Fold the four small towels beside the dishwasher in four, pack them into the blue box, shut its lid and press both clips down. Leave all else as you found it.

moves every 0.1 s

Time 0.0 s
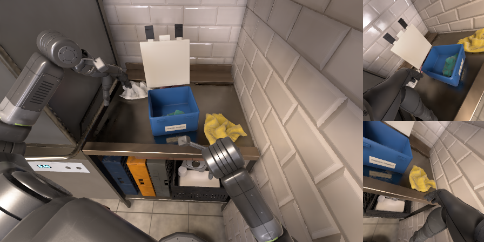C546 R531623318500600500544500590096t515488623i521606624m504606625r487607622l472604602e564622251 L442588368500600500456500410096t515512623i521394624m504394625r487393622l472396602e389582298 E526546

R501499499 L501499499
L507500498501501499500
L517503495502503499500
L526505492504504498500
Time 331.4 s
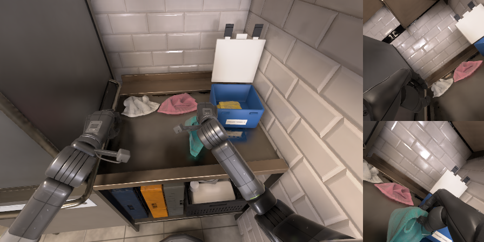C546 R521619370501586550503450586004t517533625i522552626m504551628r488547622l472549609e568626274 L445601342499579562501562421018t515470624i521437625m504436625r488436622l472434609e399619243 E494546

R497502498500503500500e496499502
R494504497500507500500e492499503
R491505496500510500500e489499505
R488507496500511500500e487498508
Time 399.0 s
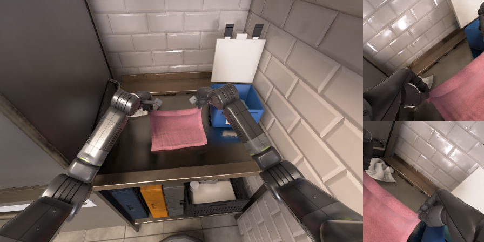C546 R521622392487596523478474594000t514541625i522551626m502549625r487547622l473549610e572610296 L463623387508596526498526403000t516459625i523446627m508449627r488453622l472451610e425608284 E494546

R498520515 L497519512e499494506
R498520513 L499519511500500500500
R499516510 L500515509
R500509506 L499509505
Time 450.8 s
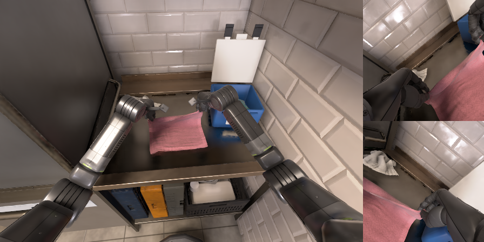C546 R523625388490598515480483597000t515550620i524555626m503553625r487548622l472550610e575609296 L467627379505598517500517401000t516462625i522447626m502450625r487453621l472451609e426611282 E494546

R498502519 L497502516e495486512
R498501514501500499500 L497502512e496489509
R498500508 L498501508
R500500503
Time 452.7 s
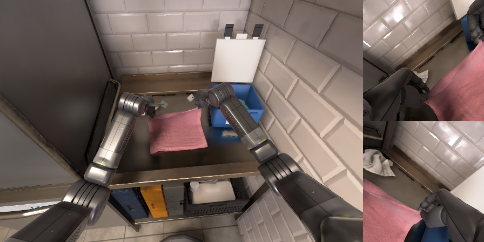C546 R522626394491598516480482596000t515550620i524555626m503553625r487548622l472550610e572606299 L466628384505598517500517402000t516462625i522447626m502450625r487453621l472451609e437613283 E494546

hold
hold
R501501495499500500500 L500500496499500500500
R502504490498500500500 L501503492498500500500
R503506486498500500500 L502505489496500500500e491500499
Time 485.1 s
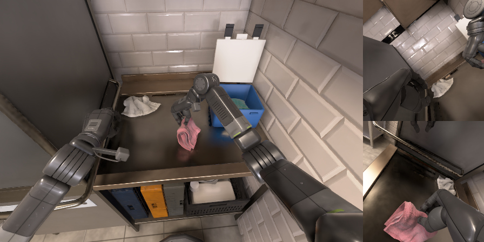C546 R501627369510599497404511524004t513532625i522551626m501550627r487548623l472549610e560600306 L445600341499579561501561421019t515470624i521436625m504436625r487436622l472435609e395615245 E494546

R503493500501504501500
R506485502501508502500
R509479504501511502500e512494503
R510476505501513502500e517491504
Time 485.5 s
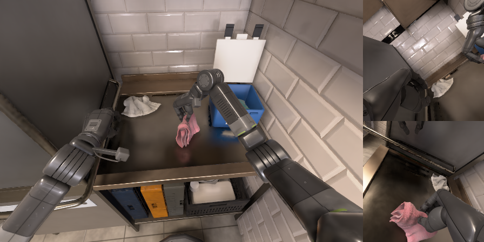C546 R504620370508600497407508537004t513532625i522551626m501550627r487549623l472549610e563599306 L445600341499579561501561421019t515470624i521436625m504436625r487436622l472435609e395616245 E494546

R510474505502514503500e513493503
R510474505502514503500
R510473505501515503500
R511474506501515502500
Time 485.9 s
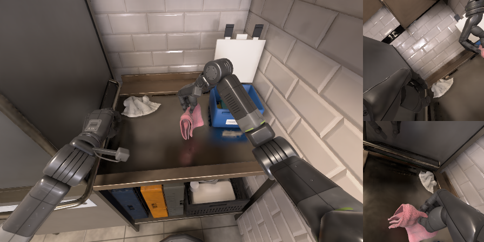C546 R508609373503600498418503556003t512532625i522550626m501550627r487549623l472549610e567597307 L445600341499579561501561421019t515470624i521436625m504436625r487436622l472435609e395616245 E494546

R512474506502515502500
R514476506502514503500
R519478509501514502500
R524481511501514501500r501498499
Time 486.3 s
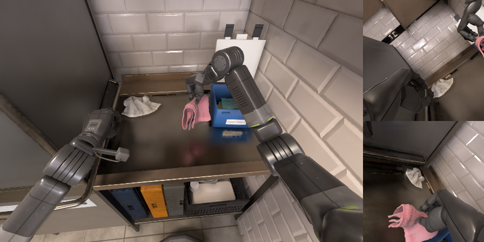C546 R514599377500600500432500573003t511532624i522550626m501550627r487549623l472549610e570594309 L445600341499579561501561421019t515470624i521436625m504436625r487436622l472435609e395616245 E494546

R528483512502514501500
R531485513502514501500
R532486513502513501500
R532486514502513501500
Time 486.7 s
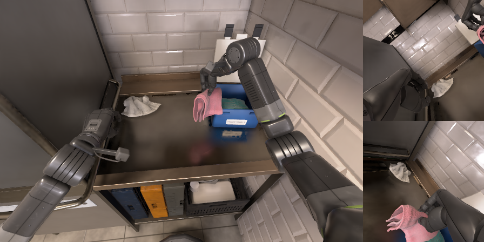C546 R528593383498600503448496585003t511532624i522550626m501550627r487549623l472549610e575592309 L445600341499579561501561421019t515470624i521436625m504436625r487436622l472435609e395615245 E494546

R532485514502514501500
R531485513501514500500
R532487513501514500500
R532488514502513501500
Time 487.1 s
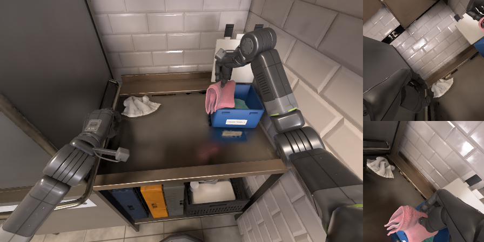C546 R541588390498600505467494594003t510532624i522550626m501550627r487549623l472549610e579588310 L445600341499579561501561421019t515470624i521436625m504436625r487436622l472435609e395616245 E494546

R533491515502513500500
R532495514501513500500
R533497515501513500500
R534499515500513500500
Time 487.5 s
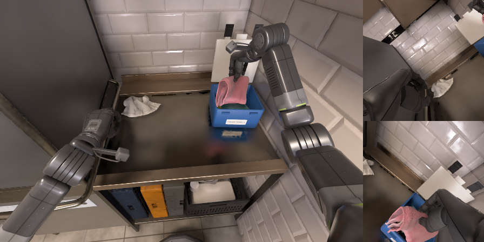C546 R556586397499600507486493599003t509532624i522550625m501551627r487549623l472549610e582584310 L445600341499579561501561421019t515470624i521436625m504436625r487436622l472435609e395616245 E494546

R534501515500512500500
R531501514501511500500
R525500511501509499500
R516499507500507499500
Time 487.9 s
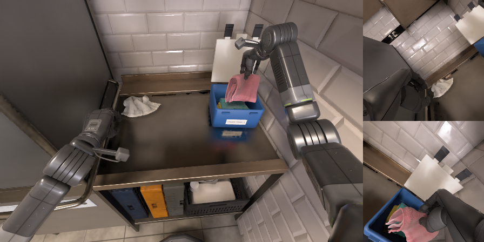C546 R568587403500600507501493600003t509532624i522549625m501551627r487549623l472549610e584581311 L445600341499579561501561421019t515470624i521436625m504436625r487436622l472435609e395616245 E494546

R507498503
hold
hold
R500499498
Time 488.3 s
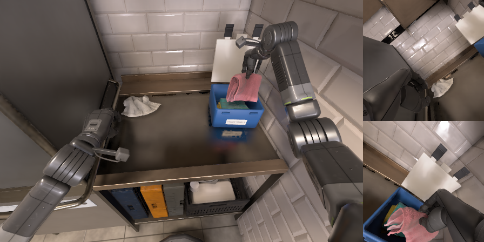C546 R569587404500600507503493600003t509532624i522549625m501551627r487549623l472549610e584580311 L445600341499579561501561421019t515470624i521436625m504436625r487436622l472435609e395616245 E494546

hold
hold
hold
hold
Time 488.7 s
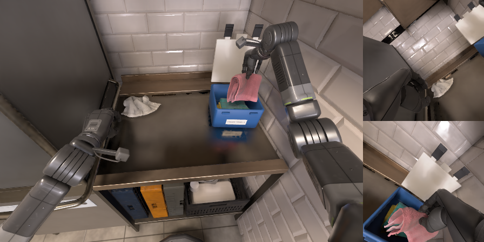C546 R569587404500600507503493600003t509532624i522549625m501551627r487549623l472549610e584580311 L445600341499579561501561421019t515470624i521436625m504436625r487436622l472435609e395616245 E494546

hold
hold
hold
hold
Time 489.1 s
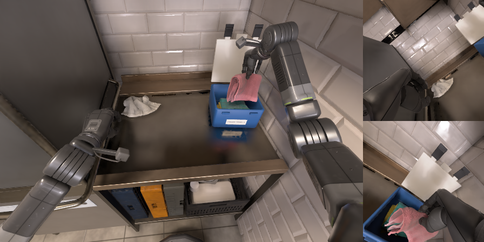C546 R569587404500600507503493600003t509532624i522549625m501551627r487549623l472549610e584580311 L445600341499579561501561421019t515470624i521436625m504436625r487436622l472435609e395616245 E494546

hold
hold
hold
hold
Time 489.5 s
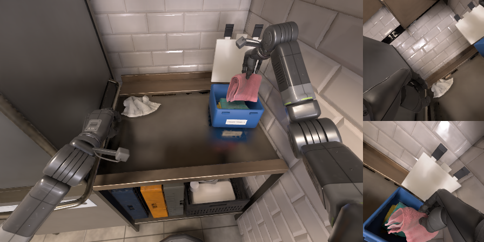C546 R569587404500600507503493600003t509532624i522549625m501551627r487549623l472549610e584580311 L445600341499579561501561421019t515470624i521436625m504436625r487436622l472435609e395616245 E494546

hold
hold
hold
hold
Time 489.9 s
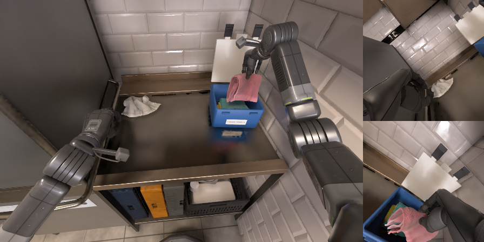C546 R569587404500600507503493600003t509532624i522549625m501551627r487549623l472549610e584580311 L445600341499579561501561421019t515470624i521436625m504436625r487436622l472435609e395616245 E494546

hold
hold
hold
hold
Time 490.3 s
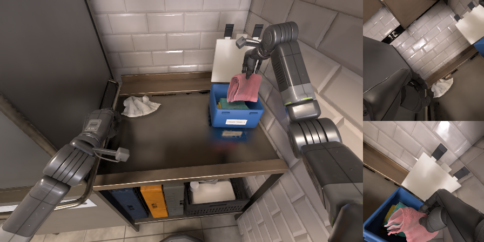C546 R569587404500600507503493600003t509532624i522549625m501551627r487549623l472549610e584580311 L445600341499579561501561421019t515470624i521436625m504436625r487436622l472435609e395616245 E494546

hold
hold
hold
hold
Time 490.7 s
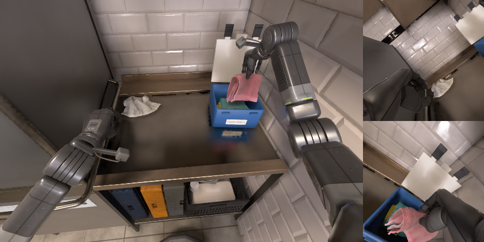C546 R569587404500600507503493600003t509532624i522549625m501551627r487549623l472549610e584580311 L445600341499579561501561421019t515470624i521436625m504436625r487436622l472435609e395616245 E494546

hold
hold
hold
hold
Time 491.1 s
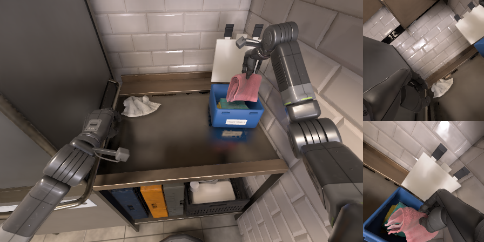C546 R569587404500600507503493600003t509532624i522549625m501551627r487549623l472549610e584580311 L445600341499579561501561421019t515470624i521436625m504436625r487436622l472435609e395616245 E494546

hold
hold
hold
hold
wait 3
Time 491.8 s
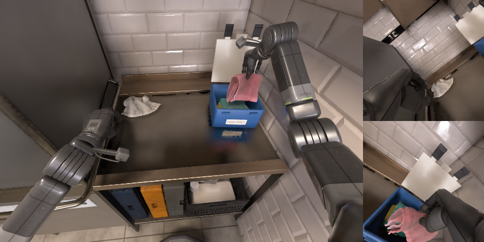C546 R569587404500600507503493600003t509532624i522549625m501551627r487549623l472549610e584580311 L445600341499579561501561421019t515470624i521436625m504436625r487436622l472435609e395616245 E494546

R500503501
R501509503
R502514504
R502516503499500500500
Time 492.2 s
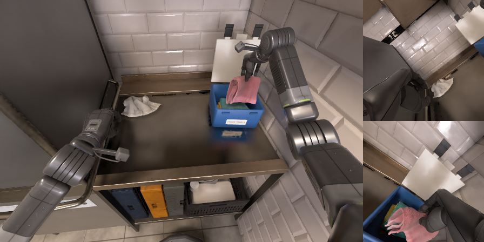C546 R570592405500600506503494600003t509532624i522549625m501551627r487549623l472549610e584581311 L445600341499579561501561421019t515470624i521436625m504436625r487436622l472435609e395616245 E494546

R501519500
R500520497498500500500
R500519496498501500500t510540481
R500519496498501500500
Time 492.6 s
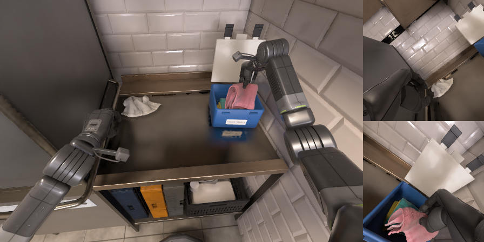C546 R570601405500600503503497600003t509532624i522549625m501551627r487549623l472549610e584585309 L445600341499579561501561421019t515470624i521436625m504436625r487436622l472435609e395616245 E494546

R500520497497500500500
R500518498496500500500
R500517500
R500516504499500500500
